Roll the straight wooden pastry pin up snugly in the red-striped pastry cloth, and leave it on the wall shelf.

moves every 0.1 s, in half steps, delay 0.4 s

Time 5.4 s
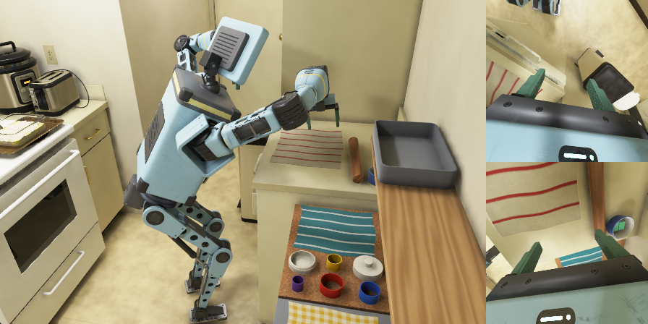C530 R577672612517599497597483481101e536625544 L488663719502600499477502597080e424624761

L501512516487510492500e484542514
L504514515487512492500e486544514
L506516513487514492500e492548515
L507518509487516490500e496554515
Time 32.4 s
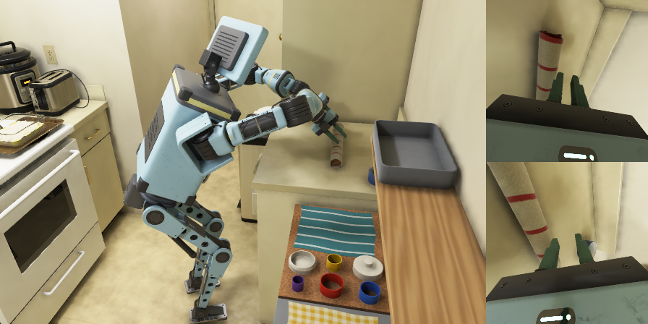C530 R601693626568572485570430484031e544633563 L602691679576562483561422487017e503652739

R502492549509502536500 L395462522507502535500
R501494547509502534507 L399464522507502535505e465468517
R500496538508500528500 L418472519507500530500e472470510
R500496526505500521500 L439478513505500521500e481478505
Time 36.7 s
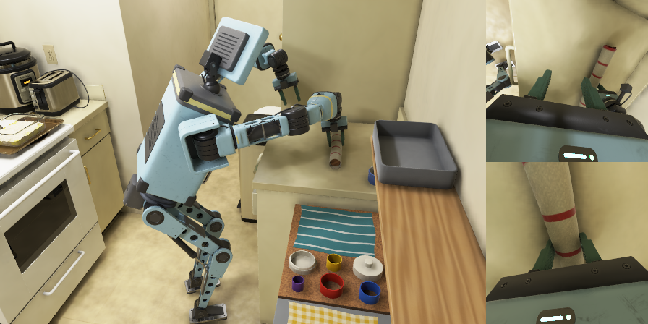C530 R601711648517598496596483478046e546654588 L555675689533594492592466479058e486633750

R477404454499498496500
R480418434499498494500
R480428422499498494500e491450416
R484438410499498494500e486458407
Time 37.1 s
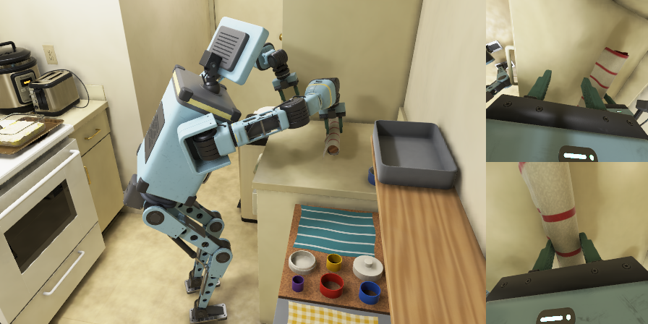C530 R597693647517598496596482478046e545645586 L555675689533594492592466479058e486633750

R484446406499498494500e483468404
R485450402499498494500e479476403
R485450402499498492500e474478407
R485450404497496491500
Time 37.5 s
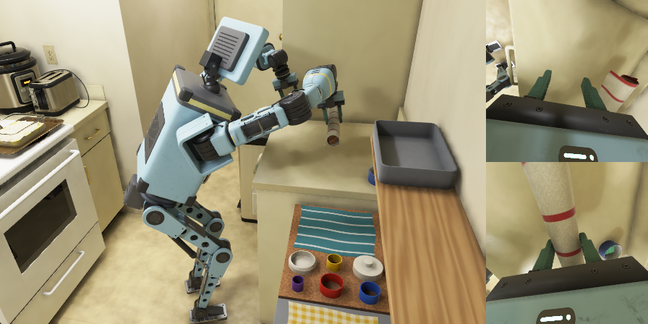C530 R592676632522597496595477480046e544633570 L555675689533594492592466479058e486633750

R485450404497496491500
R485450404499498494500
R485448402499498494500
R485448402499498492500
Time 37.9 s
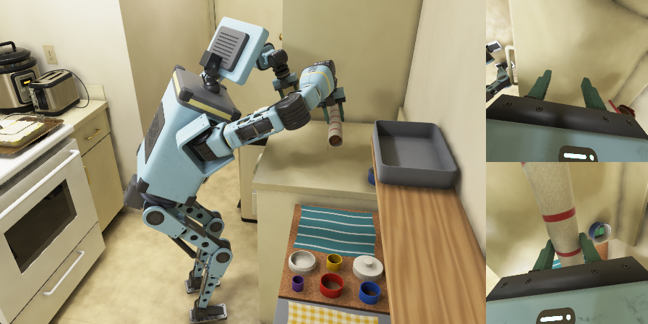C530 R589665611528596496594471482046e539627549 L555675689533594492592466479058e486634750

R485450404497498491500
R485450404497498491500
R487450405499496492500
R485450402499496492500
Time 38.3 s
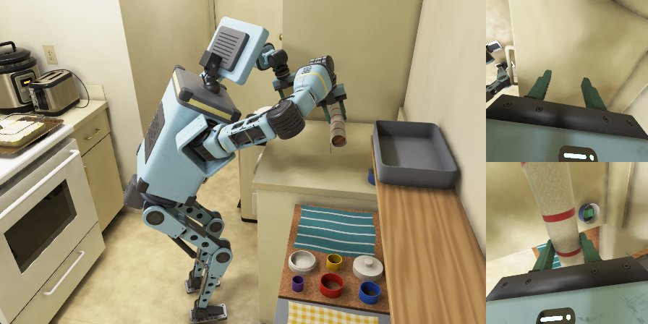C530 R586655590534594495593466484046e531626531 L555675689533594492592466479058e486633750

R485450404497498493500
R486450409499498494500e476526462
R487454415499498492500
R489462427499498494500
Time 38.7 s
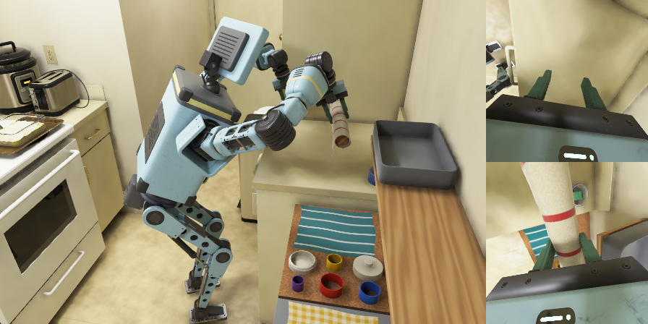C530 R583644569540591495591460487046e522628517 L555675689533594492592466479058e486633750

R491468444499498496500
R493482468
hold
hold
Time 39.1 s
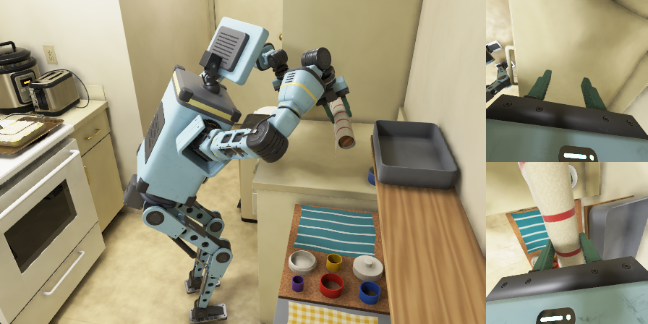C530 R580635549545589495588455489046e516633507 L555675689533594492592466479058e486634750

hold
hold
hold
hold
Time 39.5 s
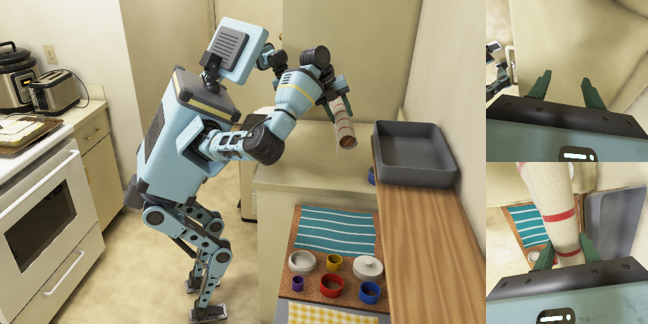C530 R578632543546589495588454489046e513634505 L555675689533594492592466479058e486634750

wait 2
B500499500
B499497500
R500498500500500498500 B498494500
B496490500
B495487500
B494484500
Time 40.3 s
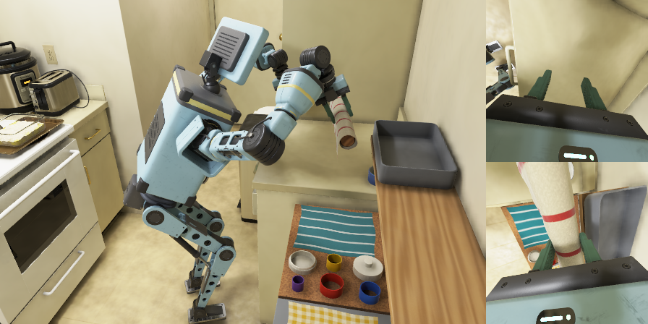C530 R578632544546589495588454489046e513634505 L555675689533594492592466479058e486634750

B493481499
B492478499
B491476500
B490474500
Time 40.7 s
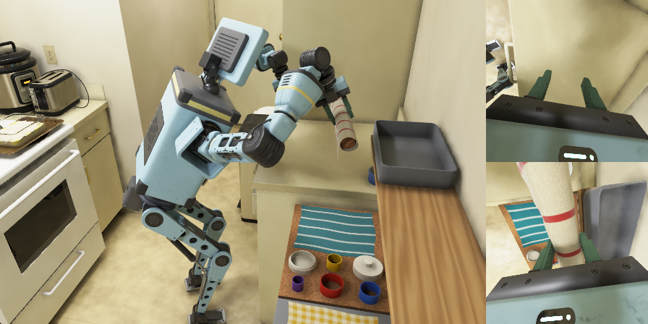C530 R578632541547588495588453489046e513634501 L555675686533594492592466479058e485634746

B489471500
B488469500
B488467500
B487465500
